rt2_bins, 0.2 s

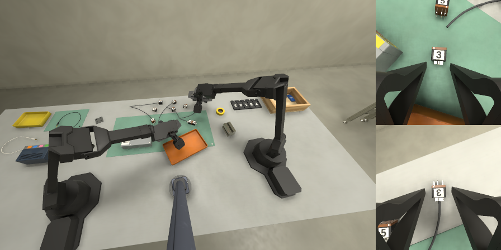R 508 -232 33, 46 -20 -87, -41 -91 0, 43. L 306 40 25, 43 26 -86, 50 -86 -1, 38. Camera -90 -15 655, 55 -12 -83, -21 -98 0

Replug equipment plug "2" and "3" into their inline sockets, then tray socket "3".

0 129 127 119 128 128 128 90 129 128 122 128 128 127 154
